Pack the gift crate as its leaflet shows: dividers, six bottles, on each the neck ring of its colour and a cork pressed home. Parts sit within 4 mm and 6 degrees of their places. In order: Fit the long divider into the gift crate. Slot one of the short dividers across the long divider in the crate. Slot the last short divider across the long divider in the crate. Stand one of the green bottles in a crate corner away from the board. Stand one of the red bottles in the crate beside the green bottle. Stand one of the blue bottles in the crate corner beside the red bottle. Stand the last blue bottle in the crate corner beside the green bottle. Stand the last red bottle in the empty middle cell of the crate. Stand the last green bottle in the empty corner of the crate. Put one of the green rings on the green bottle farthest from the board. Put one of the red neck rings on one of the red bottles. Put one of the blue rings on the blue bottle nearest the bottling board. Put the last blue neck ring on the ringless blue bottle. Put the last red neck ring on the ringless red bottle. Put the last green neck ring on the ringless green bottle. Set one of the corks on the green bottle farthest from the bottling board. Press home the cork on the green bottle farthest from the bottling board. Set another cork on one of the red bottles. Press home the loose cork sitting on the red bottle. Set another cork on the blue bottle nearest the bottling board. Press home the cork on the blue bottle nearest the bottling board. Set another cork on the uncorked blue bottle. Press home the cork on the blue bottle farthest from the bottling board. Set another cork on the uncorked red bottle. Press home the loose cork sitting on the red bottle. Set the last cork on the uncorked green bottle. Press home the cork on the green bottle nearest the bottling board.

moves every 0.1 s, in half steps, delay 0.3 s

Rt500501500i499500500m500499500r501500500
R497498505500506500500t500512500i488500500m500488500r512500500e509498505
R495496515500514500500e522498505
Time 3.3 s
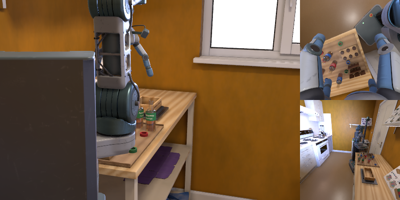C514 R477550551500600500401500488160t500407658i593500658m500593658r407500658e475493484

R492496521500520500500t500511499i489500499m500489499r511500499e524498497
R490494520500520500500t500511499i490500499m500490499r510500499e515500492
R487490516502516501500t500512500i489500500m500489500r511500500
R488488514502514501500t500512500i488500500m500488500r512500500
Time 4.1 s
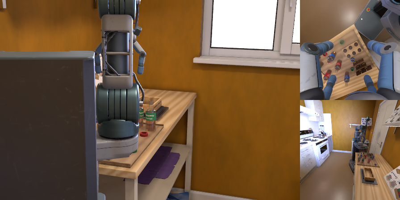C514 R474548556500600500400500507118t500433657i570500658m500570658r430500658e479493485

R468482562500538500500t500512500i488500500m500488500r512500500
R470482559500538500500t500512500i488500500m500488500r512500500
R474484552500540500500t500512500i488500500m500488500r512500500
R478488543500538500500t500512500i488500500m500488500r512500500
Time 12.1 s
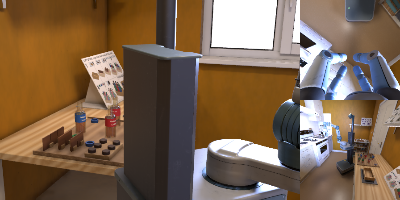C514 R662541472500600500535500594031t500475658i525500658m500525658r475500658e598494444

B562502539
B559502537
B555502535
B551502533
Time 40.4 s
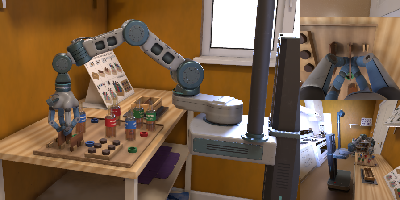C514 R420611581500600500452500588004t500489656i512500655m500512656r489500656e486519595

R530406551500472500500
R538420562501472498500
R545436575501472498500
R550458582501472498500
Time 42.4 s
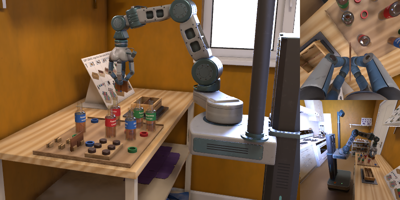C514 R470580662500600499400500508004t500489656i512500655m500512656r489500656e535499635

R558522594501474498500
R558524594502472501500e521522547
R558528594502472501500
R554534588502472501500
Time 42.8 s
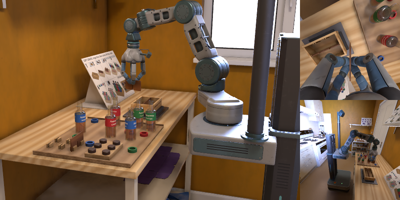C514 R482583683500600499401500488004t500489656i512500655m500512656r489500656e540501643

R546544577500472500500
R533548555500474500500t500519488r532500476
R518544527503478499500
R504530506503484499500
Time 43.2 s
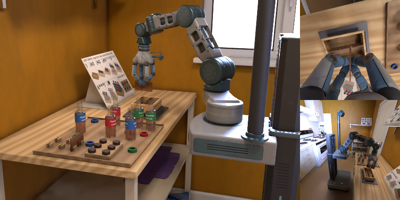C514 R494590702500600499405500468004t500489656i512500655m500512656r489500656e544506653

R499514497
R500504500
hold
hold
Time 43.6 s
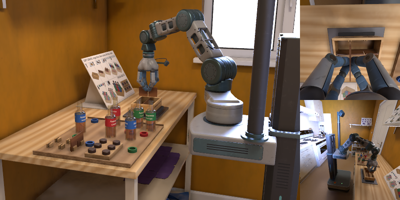C514 R499598709500600499412500453004t500489656i512500655m500512656r489500656e544510658

R500502500
R504506500501500503500
R505508498
R505510498501500503500
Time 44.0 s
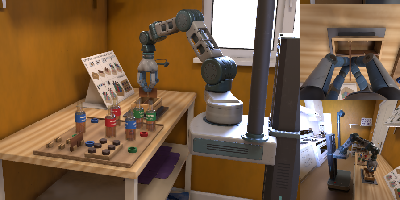C514 R499599709500600500412500453004t500489656i512500655m500512656r489500656e543510658

R501512498
R498510499
R500510500
R500508500
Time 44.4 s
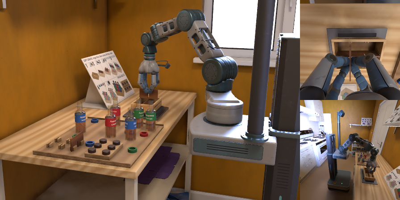C514 R500601709499600500412499453004t500489656i512500655m500512656r489500656e545510658

R500508500
R500506500
hold
R500504500
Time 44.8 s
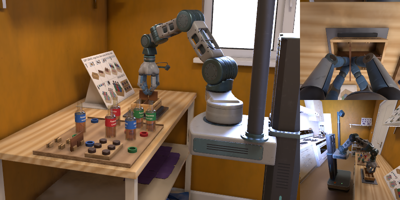C514 R500603709499600500412499453004t500489656i512500655m500512656r489500656e544510659

hold
hold
hold
hold
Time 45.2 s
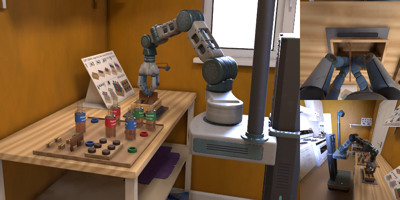C514 R500603709498600500412499453004t500489656i512500656m500512656r489500656e544510659

R502502501498504499500
R504502502498508499500
R503502504499508497500
R501502503501506498500
hold
R500504500500500500500
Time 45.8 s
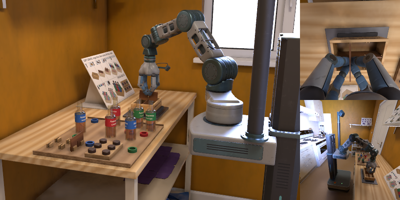C514 R500603710498600500410498456004t500489656i512500655m500512656r489500656e545510659

R498504499498494499500
R499504497498492499500
Ri470500479r532500475
hold
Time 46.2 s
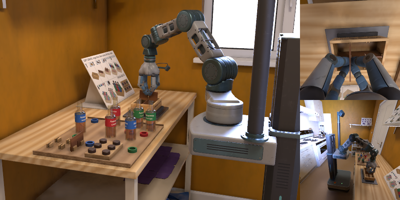C514 R500603710498600500410498456004t500489656i512500656m500512656r489500656e544510659

R498502499501500498500
hold
hold
hold
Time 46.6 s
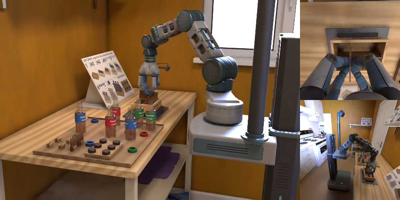C514 R500604710498600500411498454004t500489656i512500656m500512656r489500656e545511659

R499502497498498499500
R500502496498494499500
R500502496500492500500
R500500496500490500500
R500502496499492497500
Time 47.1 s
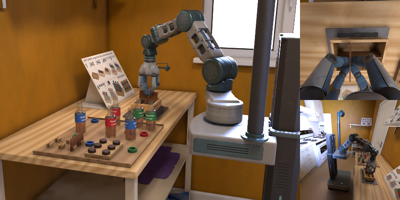C514 R500603710498600500411499454004t500489656i512500656m500512656r489500656e544510659

hold
R498502499500502500500
R499502502500508500500
R498500504500508500500
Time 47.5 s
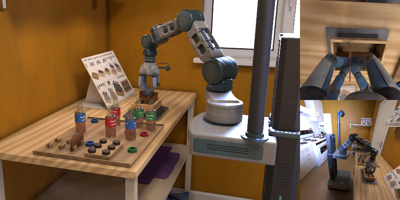C514 R500604709498600500414499449004t500489656i512500656m500512656r489500656e544510659

hold
hold
R502500501
R502504501t500515491i476500484m500475483r527500480
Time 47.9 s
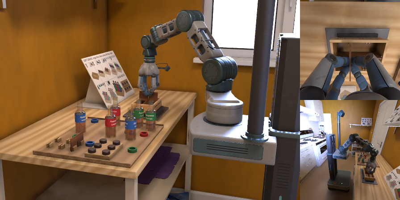C514 R500604709499600500412499453004t500489656i512500656m500512656r489500656e544510659

R500508500t500512493i480500487m500479486r523500484
R500510500t500510495i483500490m500482489r520500487
R500512500t500509496i485500492m500484491r518500489
R500512500t500507496i487500493m500486492r516500490
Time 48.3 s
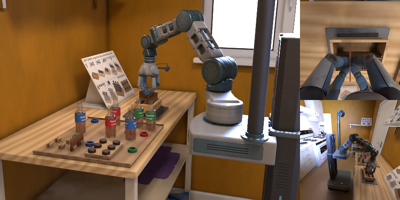C514 R500604709499600500412499453004t500489656i512500656m500512656r489500656e544511659

R500512500i488500494m499487493r515500491
R500510500t500506497i489500494m499488494
R500510500r514500492
R500512500m499489494
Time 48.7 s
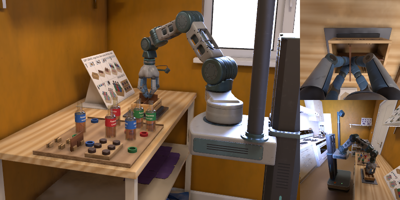C514 R500607709499600500412499453006t500488656i513500656m500513656r488500656e543511660

R500512500t500506497i490500495
R500512500
R501512498r513500492
R501512498r513500493
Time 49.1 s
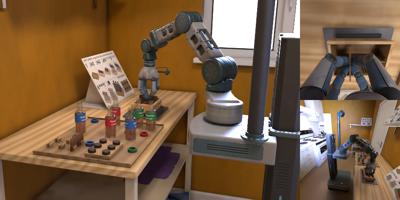C514 R500609709499600500412499453006t500488656i513500656m500513656r488500656e543512660

R501516498
R500500500
hold
hold
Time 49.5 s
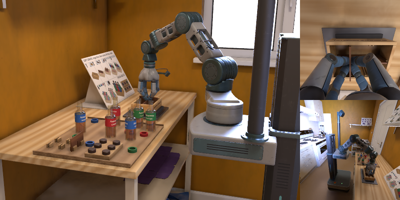C514 R500611709498600501412499453006t500488656i513500656m500513656r488500656e543513660

hold
hold
hold
hold
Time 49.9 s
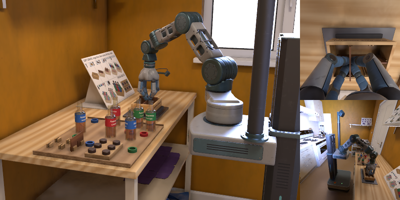C514 R500610709499600500412499453006t500488656i513500656m500513656r488500656e543512660

R498506499
R498512499
R500516500
R500520500
R500522500
R500526500i489500494r512500494
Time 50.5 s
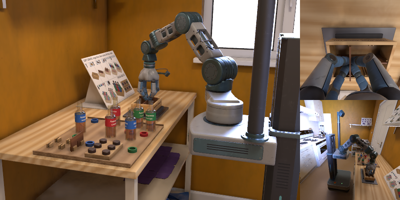C514 R500611709499600501412499453006t500488656i513500656m500513656r488500656e542513661

R500526500
R501516498
R501516498
hold
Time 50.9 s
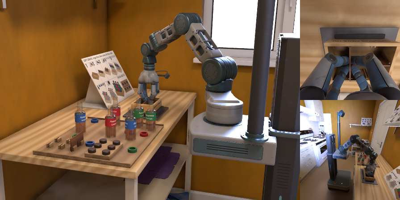C514 R500614710499600500412499453007t500487656i513500656m500513656r487500657e542514661

hold
R499502502500500500500
hold
hold
hold
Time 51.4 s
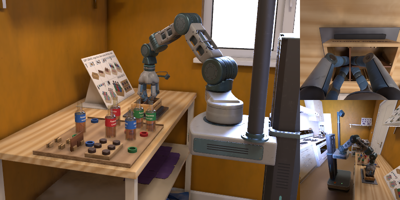C514 R500614709498600501412499453007t500487656i513500656m500513656r487500657e542514661

R500500500
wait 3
Ri490500495r512500494
Rt500503498i495500497m500495497r506500497
Rt500499500i501500500m500501500r499500500
Rt500498500i502500500m500502500r498500500
Rt500496500i504500500m500504500r496500500
Rt500491500i509500500m500509500r490500500
Rt500489501i511500501m500510501r489500500
Rt500494501i507500501m500506501r493500500
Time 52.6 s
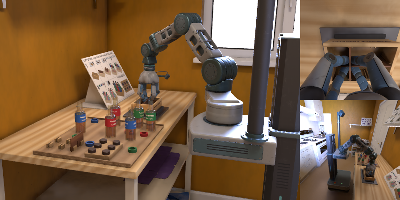C514 R500614710498600501412499453011t500485657i515500656m500515657r485500657e542514661

Ri502500501
R500492500498500499500
R500480500
R495460488498506499500
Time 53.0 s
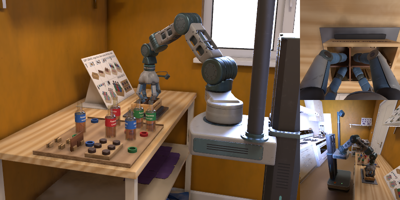C514 R500614710498600501412499453030t500475657i525500657m500524657r475500657e542514661

R487438473500514500500
R474430449500520500500
R464438430500526500500
R456452415498528499500
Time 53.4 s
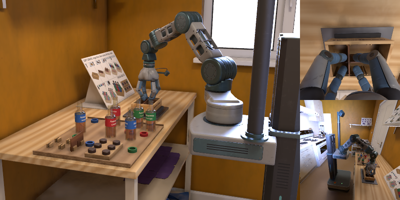C514 R499608708499600500410499456030t500476657i524500658m500524657r475500657e542512660

R454462409498530499500
R453468407498530499500
R451470406498530499500
R451472406498530499500
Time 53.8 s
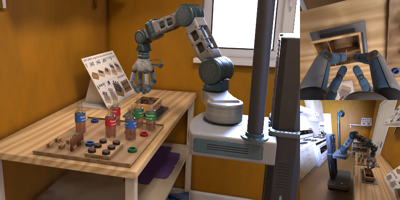C514 R491596693499600500404499473030t500476657i524500658m500524657r475500657e543504650

R453472407498528499500
R453474407498528499500e489492465
R451478406498530499500
R451486406497530501500
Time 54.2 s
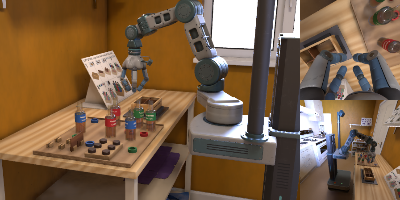C514 R481590673499600500400499495030t500476657i524500658m500524657r475500657e540500639

R450494405499530502500
R451498403500530500500
R451500403498530499500
R449502402498528499500
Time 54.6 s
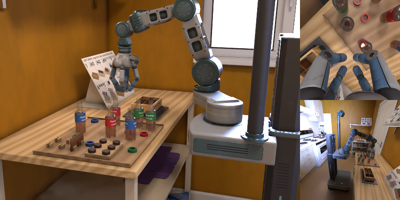C514 R471586653499600500401499517030t500476657i524500658m500524657r475500657e537498632

R450502405497528501500
R451500403499530502500
R451500403500530500500
R451500403498530499500
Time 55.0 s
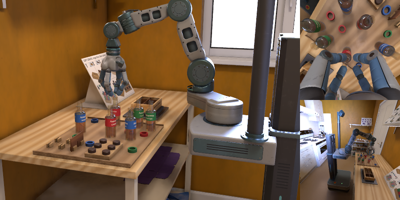C514 R460586633500600500407500537030t500476657i524500658m500524657r475500657e529498624

R451502403498530499500e453514465
R451504406499530502500
R452508404499528502500
R451516403499528502500
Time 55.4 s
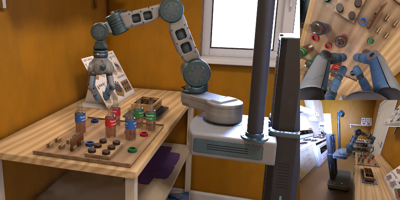C514 R450586612500600500418500557030t500476657i524500658m500524657r475500657e520499616

R451522406500530500500
R456532415500530500500
R462542425499530502500
R473544448499528502500
